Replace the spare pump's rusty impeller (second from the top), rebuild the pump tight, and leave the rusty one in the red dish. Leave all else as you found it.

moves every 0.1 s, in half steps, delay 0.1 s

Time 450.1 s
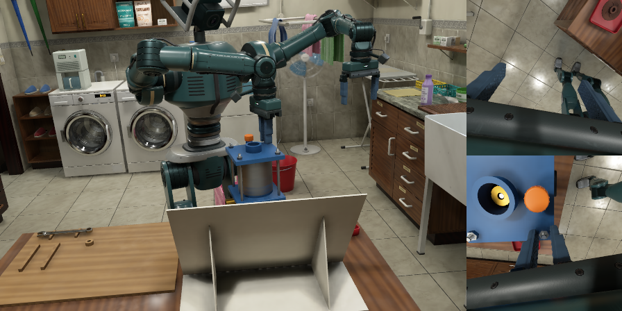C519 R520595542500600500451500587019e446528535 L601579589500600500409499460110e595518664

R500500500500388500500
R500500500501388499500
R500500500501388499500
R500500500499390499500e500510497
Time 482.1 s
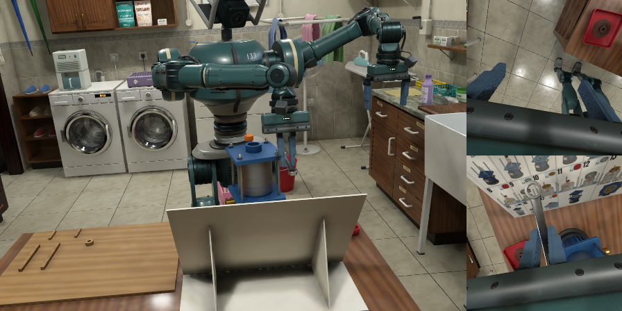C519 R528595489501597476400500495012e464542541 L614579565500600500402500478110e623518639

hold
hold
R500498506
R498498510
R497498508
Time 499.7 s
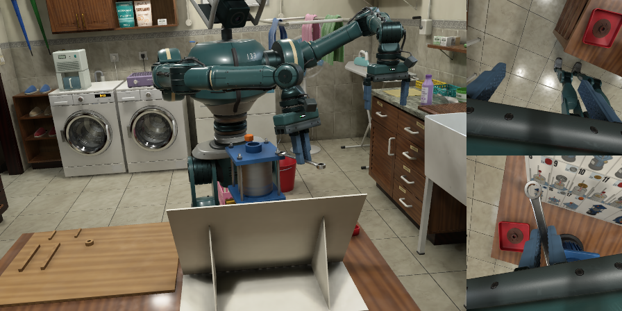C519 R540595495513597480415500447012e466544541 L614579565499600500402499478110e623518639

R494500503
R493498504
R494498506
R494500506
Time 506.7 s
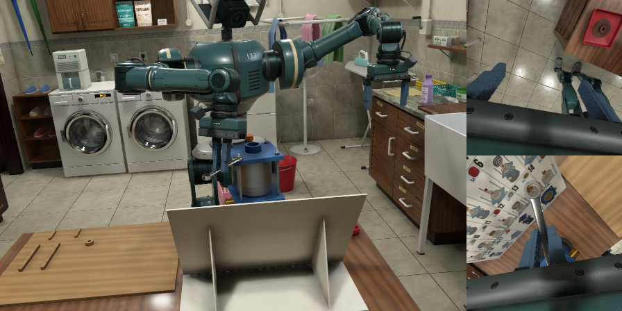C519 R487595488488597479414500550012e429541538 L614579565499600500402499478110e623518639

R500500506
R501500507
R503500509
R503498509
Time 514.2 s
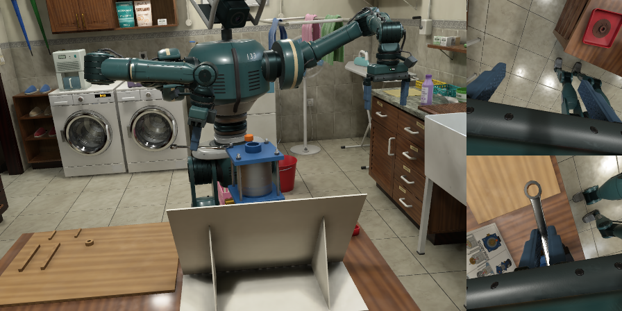C519 R467595538476597502508500600012e407534546 L614579565500600500402500478110e623518639

R504500501
R503500503
R501500504
R501500504
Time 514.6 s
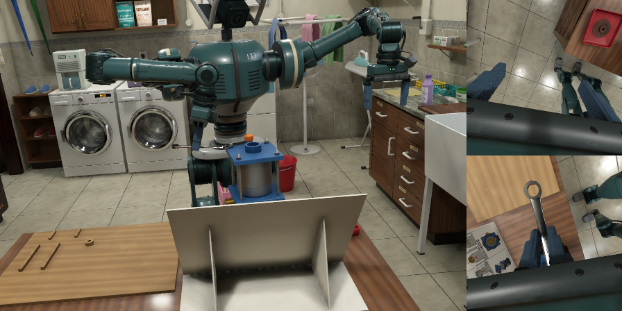C519 R468595538476597502508500600012e408534546 L614579565500600500402500478110e623518639

R503500503
R506500503
R507498502
R508498500
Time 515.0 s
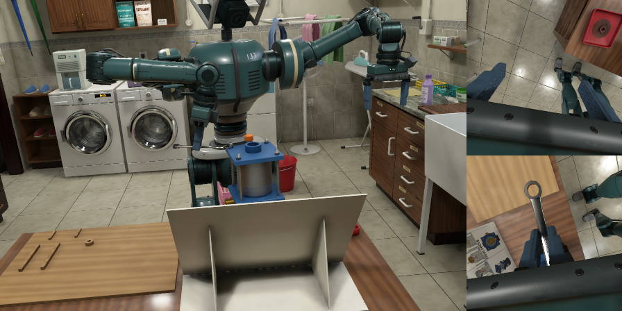C519 R469595538476597502509500600012e408534545 L614579565500600500402500478110e623518639

R508500500
R507500502
R504500501
hold
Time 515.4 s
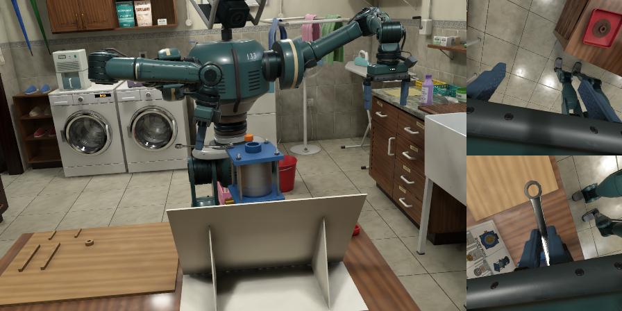C519 R471595538476597502508500600012e410533545 L614579565500600500402500478110e623518639

hold
R503500506500506500500
R503500514500516500500
R504500521500524500500
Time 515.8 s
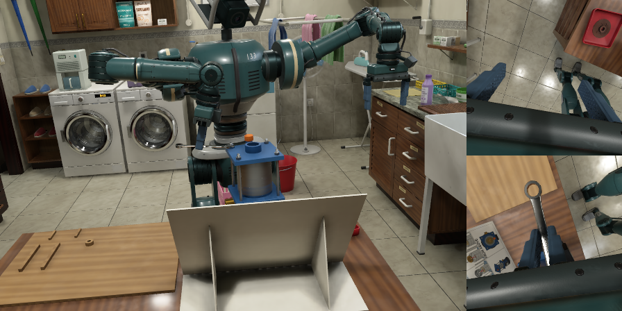C519 R471595539476597503512500599012e410533545 L614579565500600500402500478110e623518639

R507500527501532499500
R509500533501538499500
R512500533500540500500
R514498531500540500500
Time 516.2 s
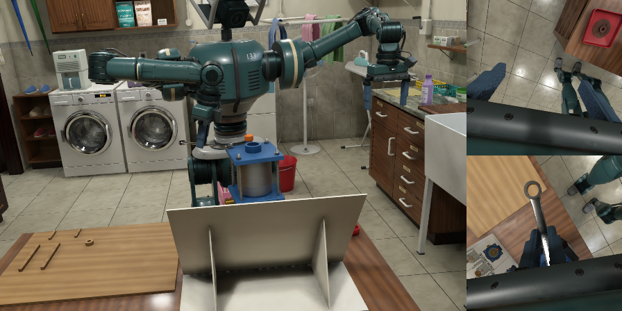C519 R472595544477597508534500594012e410533545 L614579565500600500402500478110e623518639

R515498530501538499500
R518500530501540499500e506490500
R521500530501540499500
R524500527501540499500
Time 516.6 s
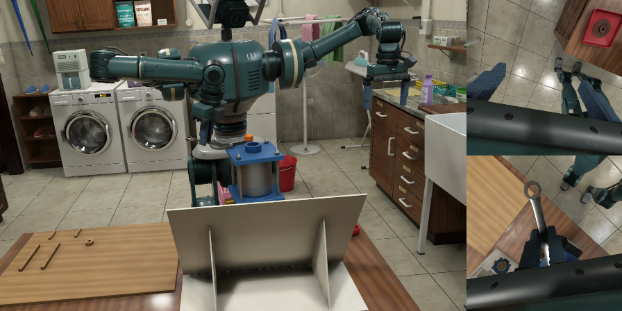C519 R475595550480597514558500581012e411532544 L614579565500600500402500478110e623518639

R525498526501540499500
R526498525501540499500
R529498525501542499500
R531500523501542499500
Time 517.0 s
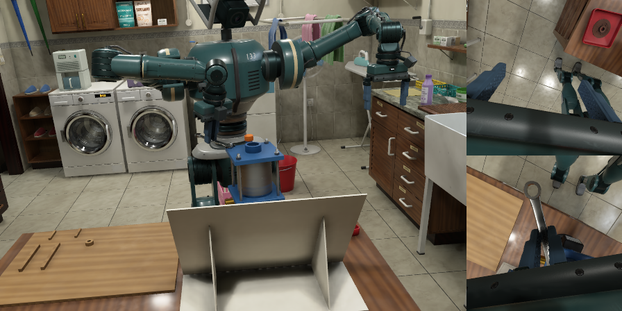C519 R479595555484597519578500563012e413531544 L614579565500600500402500478110e623518639

R532500519501540499500
R534500518501540499500
R535498516501542499500
R536498515501542499500
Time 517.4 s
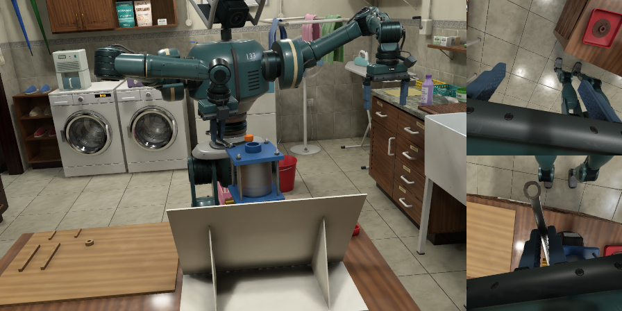C519 R484595558490597522592501540012e416531543 L614579565500600500402500478110e623518639

R537500512500542497500
R539500509500542497500
R541498508500544497500
R541498505500544497500
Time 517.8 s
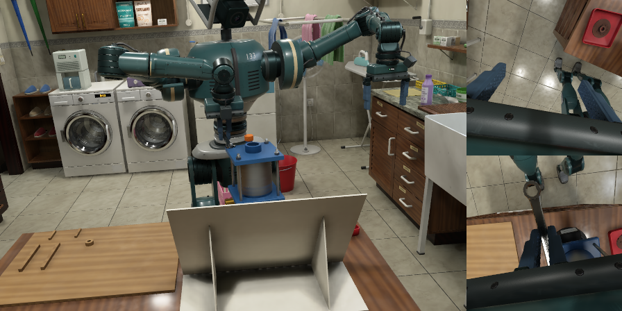C519 R490595560496597524599501513012e418530543 L614579565500600500402500478110e623518639

R541498502500544497500
R541498499500544497500
R541498497500542497500e516490499
R537498495500538497500e511488500
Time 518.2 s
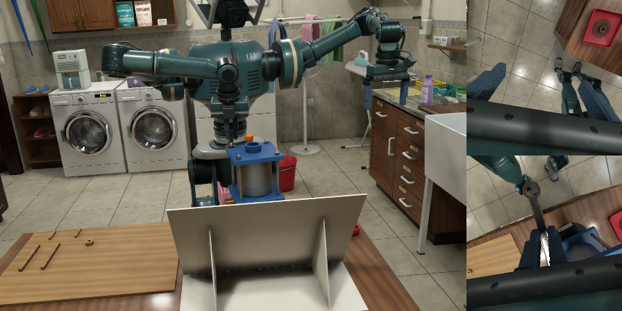C519 R496595560502597524599501487013e421529542 L614579565500600500402500478110e623518639

R531498492500530497500e506492500
R523498492500520497500e503496500
hold
hold
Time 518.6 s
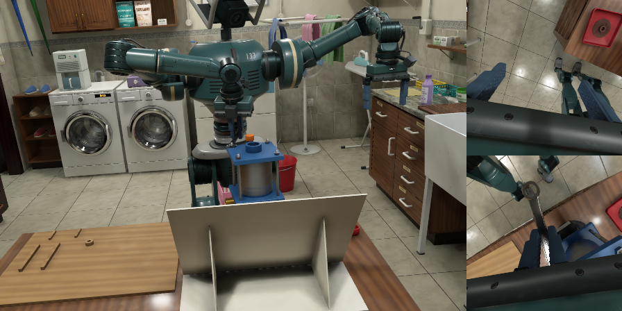C519 R499595560505597524597502474013e424527542 L614579565500600500402500478110e623518639

R504498493499498496500
R494500497499486496500
R490500504499486499500
R490498513499490499500
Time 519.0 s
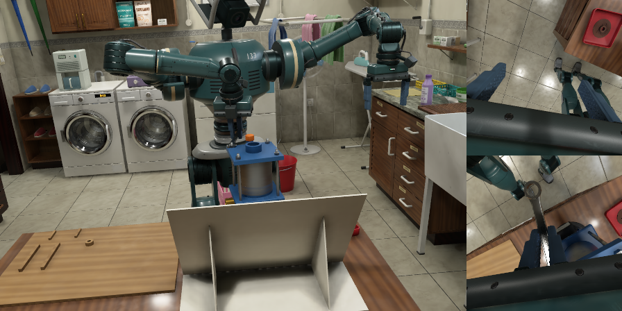C519 R498595561505597524598500480012e423528542 L614579565499600500402499478110e623518639

R494492520
R495482521500498500500
R498462513501498501500
R504448504500492500500
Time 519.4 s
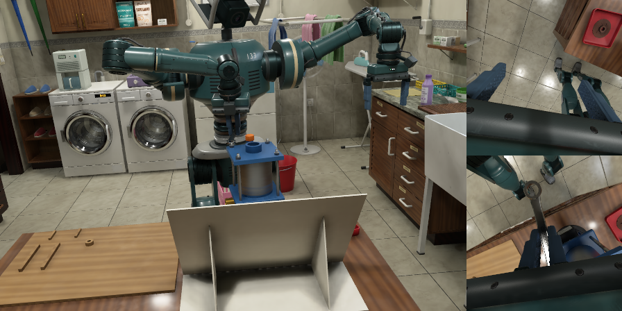C519 R497592564504597524599500484012e422527543 L614579565499600500402499478110e623518639

R527460491497470500500
R551482478496444501500
R570494469494426500500
R577500465493420498500
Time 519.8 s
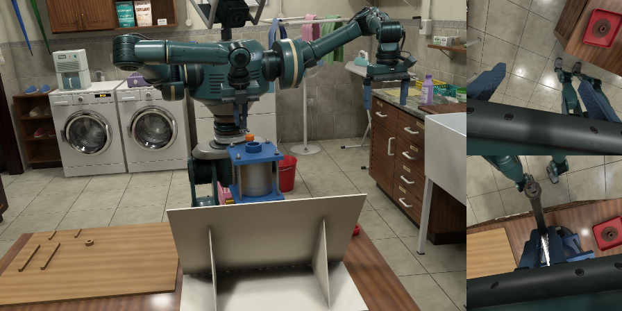C519 R505585561497597522599500513012e429524542 L614579565500600500402500478110e623518639

R563502470494434497500
R544502480494454497500
R523500489496476496500
hold
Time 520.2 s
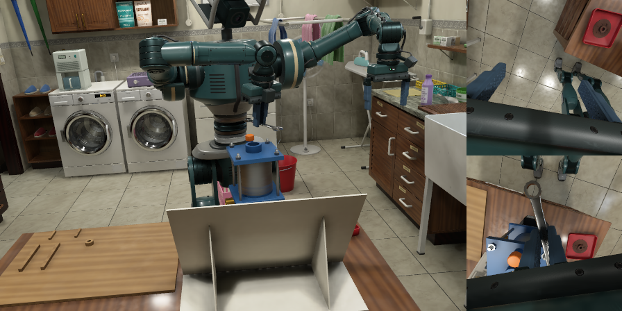C519 R517586556490598515584500554012e447527541 L614579565500600500402500478110e623518639

hold
hold
R489502508501502501500
R474502519504502504500
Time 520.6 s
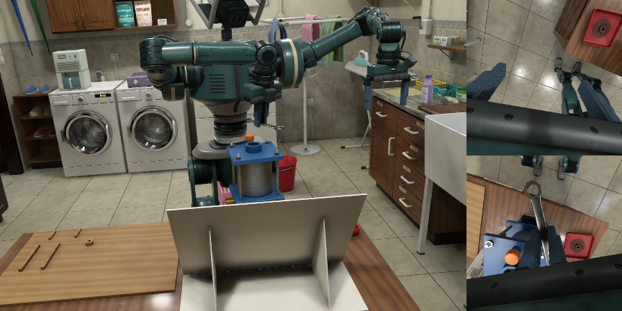C519 R517586556491598515584500555012e448527541 L614579565500600500402499478110e623518639

R463504530504504504500
R456506535506504503500e465494501
R457510533506504503500
R466516528506506503500
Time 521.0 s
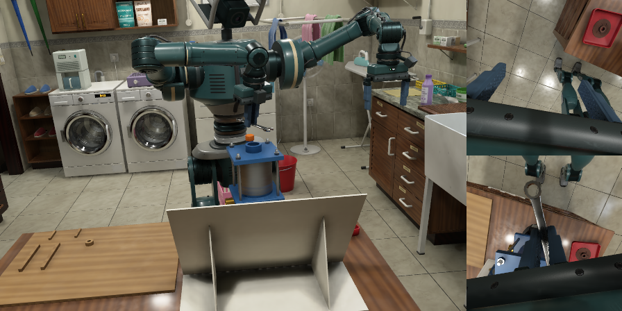C519 R508587562489598519585500552012e442526540 L614579565499600500402499478110e623518639

R480528517
R494536506501504501500
R503530497
R506520494
